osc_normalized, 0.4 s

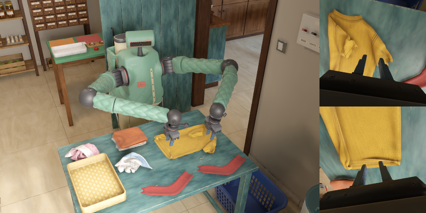R 785 -172 72, -21 0 -98, 98 -6 -21, 35. L 870 65 85, -20 0 -98, 98 -5 -20, 35. Base. Camera 2074 -952 1282, -74 41 -54, 49 87 -1

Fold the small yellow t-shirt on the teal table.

[0.231, -0.017, 0.006, 0.005, -0.181, 0.000, 0.37, 0.202, -0.048, 0.011, 0.002, -0.160, -0.001, 0.37, 0.000, 0.000, 0.000]
